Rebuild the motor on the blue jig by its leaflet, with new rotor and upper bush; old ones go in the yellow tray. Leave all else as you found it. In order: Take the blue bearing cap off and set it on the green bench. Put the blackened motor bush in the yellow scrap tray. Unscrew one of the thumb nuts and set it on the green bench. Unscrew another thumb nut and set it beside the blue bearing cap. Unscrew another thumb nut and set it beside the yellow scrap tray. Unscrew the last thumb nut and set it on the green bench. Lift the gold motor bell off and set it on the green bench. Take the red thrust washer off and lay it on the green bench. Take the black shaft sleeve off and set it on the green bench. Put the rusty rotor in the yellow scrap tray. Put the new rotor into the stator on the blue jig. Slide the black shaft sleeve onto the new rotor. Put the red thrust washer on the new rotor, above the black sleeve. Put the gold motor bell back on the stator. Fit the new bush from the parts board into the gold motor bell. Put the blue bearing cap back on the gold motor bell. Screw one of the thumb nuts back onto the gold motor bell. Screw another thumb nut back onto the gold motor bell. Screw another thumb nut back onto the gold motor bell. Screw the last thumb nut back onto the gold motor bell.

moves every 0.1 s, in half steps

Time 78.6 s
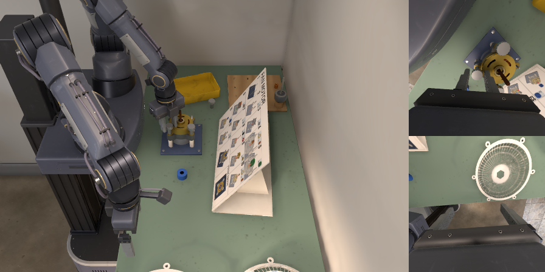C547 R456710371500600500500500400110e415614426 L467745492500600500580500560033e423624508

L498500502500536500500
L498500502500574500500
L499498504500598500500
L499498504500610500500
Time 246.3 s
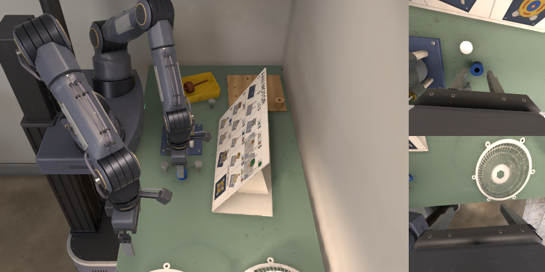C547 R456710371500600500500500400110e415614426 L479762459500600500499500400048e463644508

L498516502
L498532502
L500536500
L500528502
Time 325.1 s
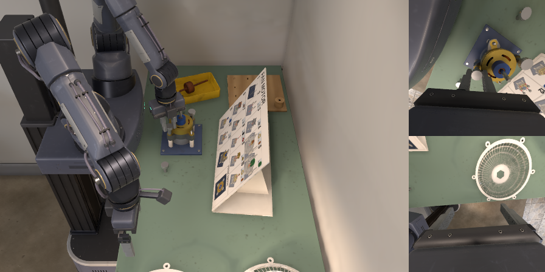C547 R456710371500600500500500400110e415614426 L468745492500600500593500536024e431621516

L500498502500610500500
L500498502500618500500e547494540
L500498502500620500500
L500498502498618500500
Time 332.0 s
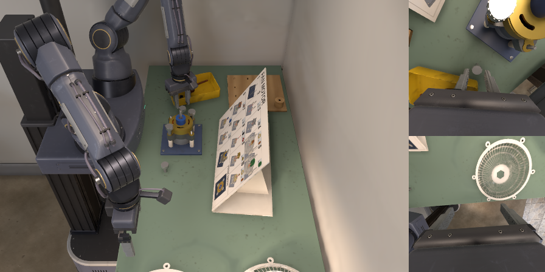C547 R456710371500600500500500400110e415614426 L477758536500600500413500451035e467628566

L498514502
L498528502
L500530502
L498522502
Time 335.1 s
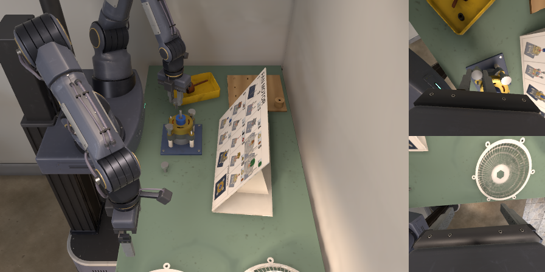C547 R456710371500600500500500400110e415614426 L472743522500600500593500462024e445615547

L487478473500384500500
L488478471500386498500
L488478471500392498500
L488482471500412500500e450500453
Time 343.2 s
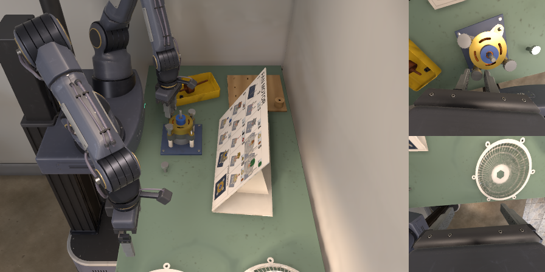C547 R456710371500600500500500400110e415614426 L468745511500600500472500404033e451618546

L498500502500378500500
L497498504500384500500e475494472
L498498502500382500500
L499500504500382500500
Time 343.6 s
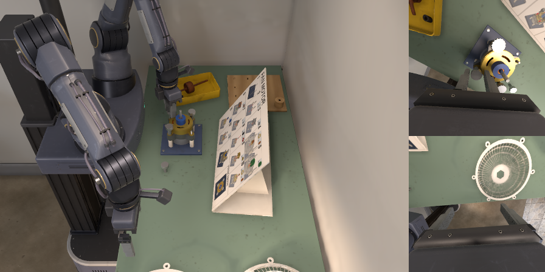C547 R456710371500600500500500400110e415614426 L468745511500600500558500418033e445617539

L500500502500380500500
L498498502500382500500
L498498502500380500500
L498500502500380498500
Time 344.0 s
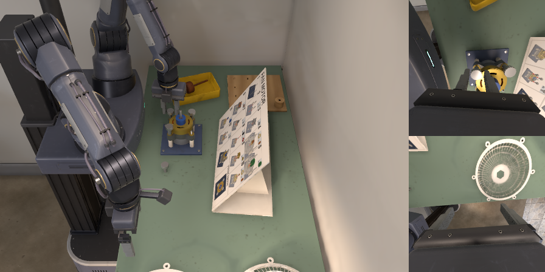C547 R456710371500600500500500400110e415614426 L468745511499600500600501495033e438616530

L498500502500382498500
L497498504500386500467
L500498502498420500500
L500500502500458500500
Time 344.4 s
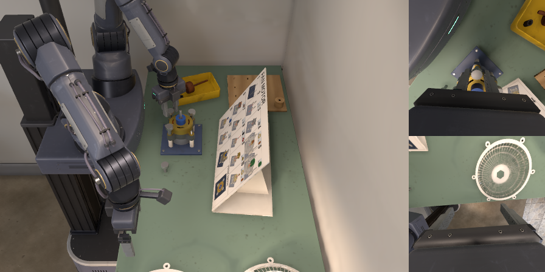C547 R456710371500600500500500400110e415614426 L468745511500600500575500566026e431618523

L498500502500482500500
L498500502500494500500
hold
hold
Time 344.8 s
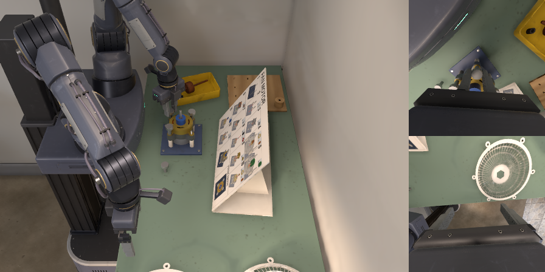C547 R456710371500600500500500400110e415614426 L468745511500600500569500573024e431618522

hold
hold
L497500504500536500500e514496519
L497500504500572500500
L497500504500598500500
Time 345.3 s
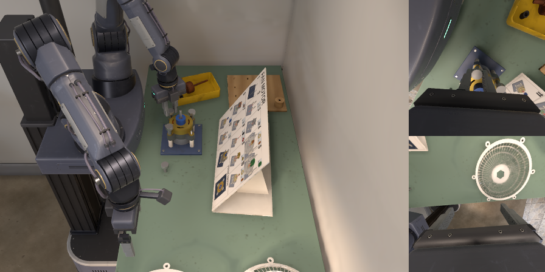C547 R456710371500600500500500400110e415614426 L468745510500600500589500545024e433617525

L499500504500612500500
L499500504500620500500
L499500504500620500500
L499500504500622500500
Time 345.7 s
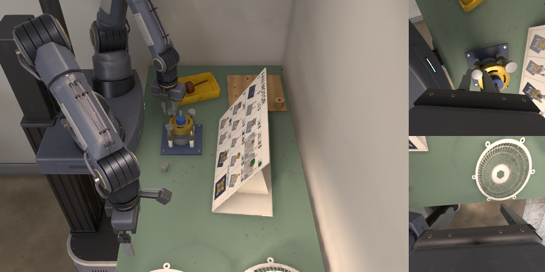C547 R456710371500600500500500400110e415614426 L467745510500600500591500459024e440616533

L502500502500620500500
L502500502500620500500
L502500502500622500500
L502500502500618500500e537508540
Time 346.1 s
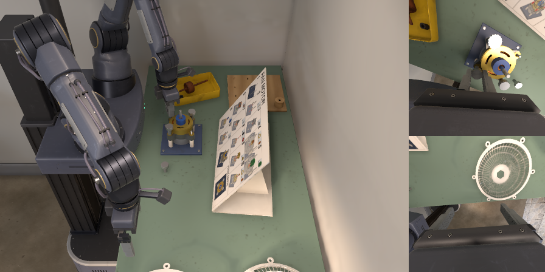C547 R456710371500600500500500400110e415614426 L467745511500600500524500403024e446617540

L504500503500620500500
L504500501500620500500
L502500500500620500500
L502500500498622500500
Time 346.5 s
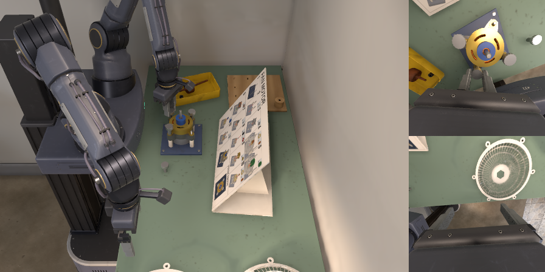C547 R456710371500600500500500400110e415614426 L467745511500600500440500420024e453619549

L502500498498618500500
L502500498498620500500
L502500498498618500500
L500500498498622500500
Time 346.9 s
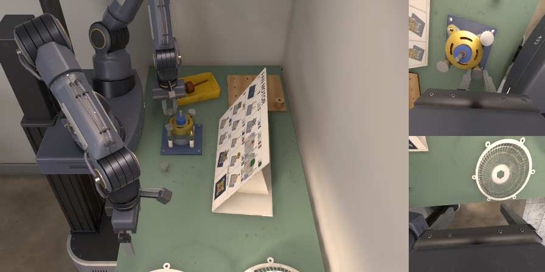C547 R456710371500600500500500400110e415614426 L468745511500600500400500497024e459622555

L500500498498622500500
L500500498500620500500
L498500498500618500500
L498500498498618500500
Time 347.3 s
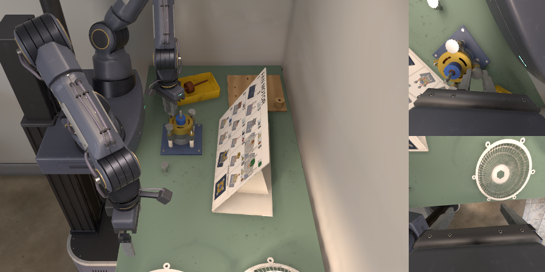C547 R456710371500600500500500400110e415614426 L468745511500600500435500576024e465626561

L498500498500620502500
L498500500500622502500
L498500500500618500500
L498500500500620500500
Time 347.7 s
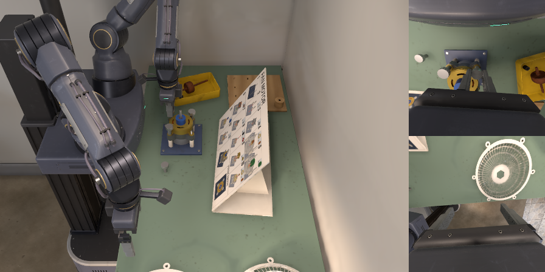C547 R456710371500600500500500400110e415614426 L468745511500600500520500598024e471632567

L498500502500620500500
L498500502500618500500
L498500502500614500510
L498500502500584500509
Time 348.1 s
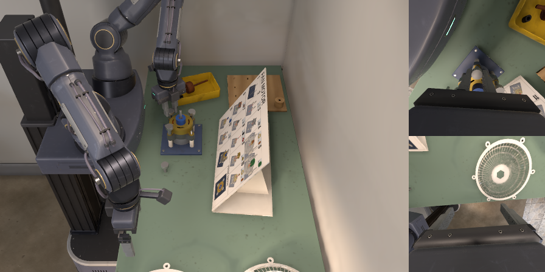C547 R456710371500600500500500400110e415614426 L468745511500600500586500551024e476638572

L500500502500546500500
L499500504500518500500
L498500502
hold
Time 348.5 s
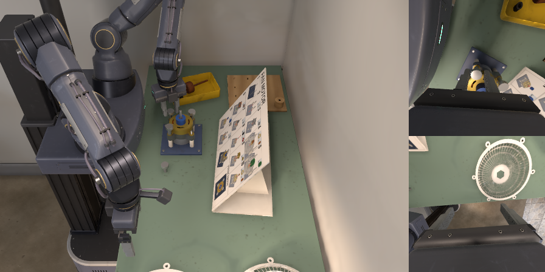C547 R456710371500600500500500400110e415614426 L468745511500600500592500539033e477639573

L498500502500500500500
hold
hold
L498498502
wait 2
L498500502500466500500
L498500502500428500500e493488493
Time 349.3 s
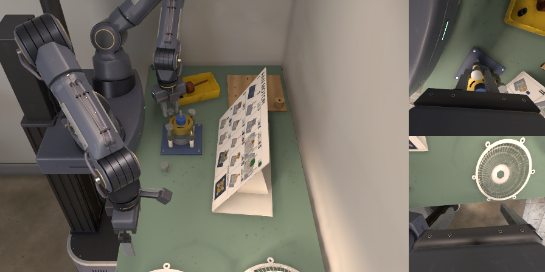C547 R456710371500600500500500400110e415614426 L468745511500600500584500555033e476639572

L498498502500402500500
L500498502500390500500
L500498502500384500500
L498500502498378500500
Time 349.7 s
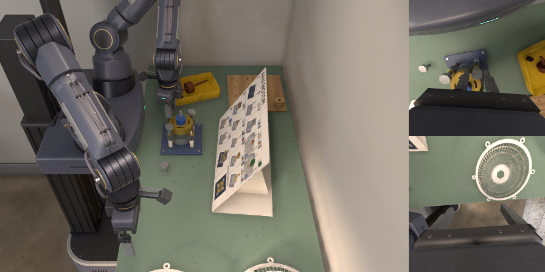C547 R456710371500600500500500400110e415614426 L468745511500600500516500599033e473634568

L498500502500380500500
L498498502500380500500
L500498502500380500500
L498498502500382500500
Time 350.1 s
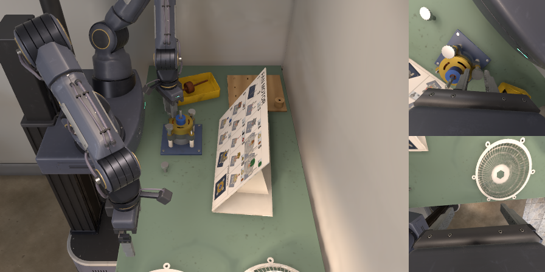C547 R456710371500600500500500400110e415614426 L468745511500600500432500574033e467628563

L498498502500382500500
L498500502500382500500
L498500502500380500500
L498498502500380500500
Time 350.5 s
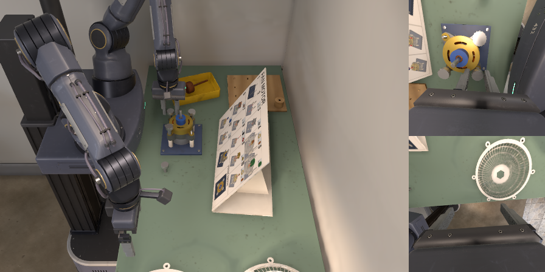C547 R456710371500600500500500400110e415614426 L468745511500600500400500494033e461623556

L497498504500382500500
L498498502500382500500
L498498502500382500500
L498500502500380500500
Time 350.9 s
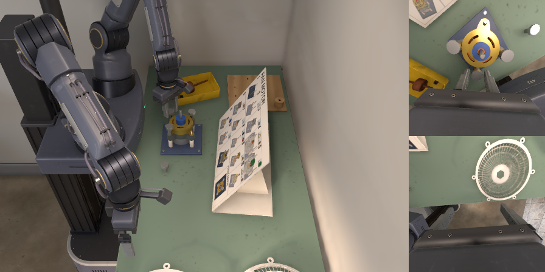C547 R456710371500600500500500400110e415614426 L468745511500600500442500418033e455620550

L498500502500382500500
L498498502500380500500
L498498502500380500500
L497500504500382500500
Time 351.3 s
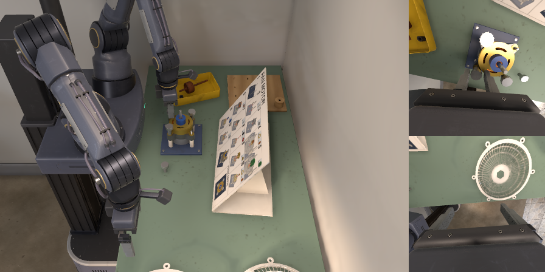C547 R456710371500600500500500400110e415614426 L468745511500600500527500404033e448617542

L499500504500380500500
L500500502500380500500e474496470
L498498502500380500500
L498498502500380500500
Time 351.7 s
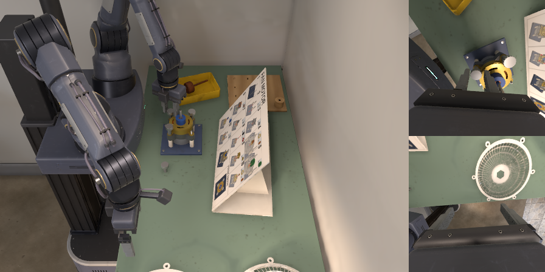C547 R456710371500600500500500400110e415614426 L468745511499600500593501462033e442617535

L498500502500382498500
L498500502500382498500
L497498504500384500500
L499500504500388500467
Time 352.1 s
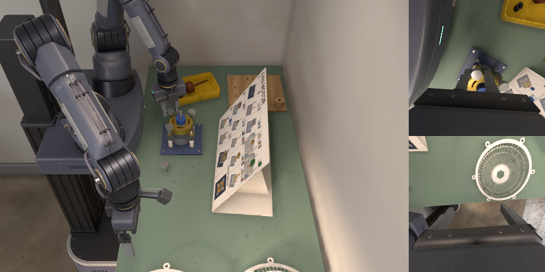C547 R456710371500600500500500400110e415614426 L468745511500600500588500548033e435617526

L500500502500420500500e483504476
L498500502500456500500
L498498502498482498500
L500498502500494498500
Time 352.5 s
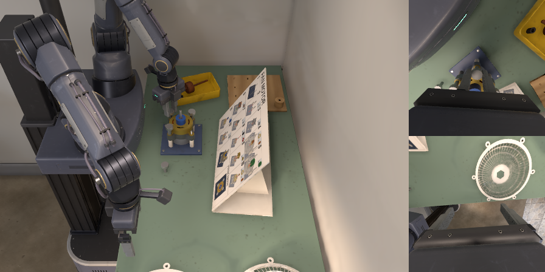C547 R456710371500600500500500400110e415614426 L468745511500600500569500572024e432618523

hold
hold
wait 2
L498500502500536500500
L498500502500574500500
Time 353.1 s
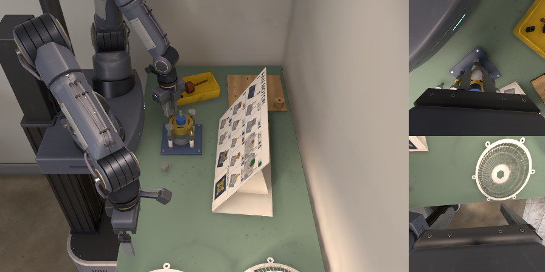C547 R456710371500600500500500400110e415614426 L468745511500600500576500565024e433618524

L500500502500598500500
L500500502500612500500
L500500502500618500500
L500500502500622500500
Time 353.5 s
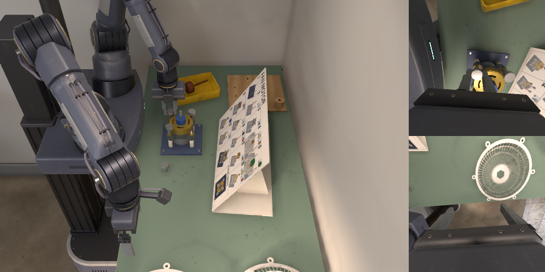C547 R456710371500600500500500400110e415614426 L468745511500600500600500491024e438617531

L500500502500618500500
L502500502500618500500
L502500502500618500500
L502500502500620500500e538506543
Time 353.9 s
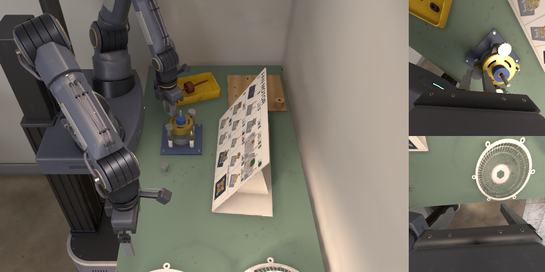C547 R456710371500600500500500400110e415614426 L467745511500600500555500416024e445617538

L502500502500618500500
L502500500500616500500
L502500500500620500500
L502500500500622500500
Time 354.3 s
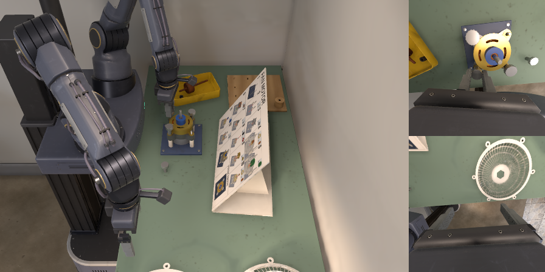C547 R456710371500600500500500400110e415614426 L467745511500600500470500405024e452619547

L502500500500620500500
L502500500500618500500
L502500498500620500500
L502500498500620500500
